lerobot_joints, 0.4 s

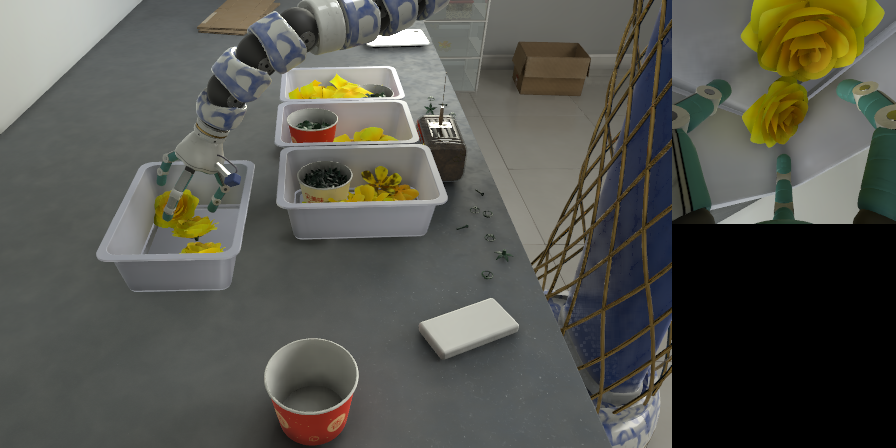R joints 6 16 -21 7 -37 -20 13, 891 136 51, 46 7 -88, 83 32 46, 110, tips 0 -63 147, 54 31 147, -55 31 147. Torso joints 671. Camera 593 1043 645, 0 -81 -58, -100 0 0
{"j1.pos": 6.3, "j2.pos": 16.3, "j3.pos": -20.8, "j4.pos": 7.2, "j5.pos": -37.0, "j6.pos": -20.0, "j7.pos": 12.8, "grip.pos": 77, "thumb_x.pos": 0.0, "thumb_y.pos": -62.8, "thumb_z.pos": 146.6, "index_x.pos": 54.3, "index_y.pos": 31.2, "index_z.pos": 146.6, "middle_x.pos": -54.9, "middle_y.pos": 31.5, "middle_z.pos": 146.6, "t1.pos": 671.0}

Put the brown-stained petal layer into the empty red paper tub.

{"j1.pos": 7.7, "j2.pos": 15.2, "j3.pos": -23.2, "j4.pos": 9.9, "j5.pos": -39.6, "j6.pos": -22.7, "j7.pos": 7.8, "grip.pos": 77, "thumb_x.pos": 0.0, "thumb_y.pos": -62.7, "thumb_z.pos": 146.7, "index_x.pos": 55.1, "index_y.pos": 31.7, "index_z.pos": 146.2, "middle_x.pos": -54.8, "middle_y.pos": 31.2, "middle_z.pos": 146.8, "t1.pos": 671.0}
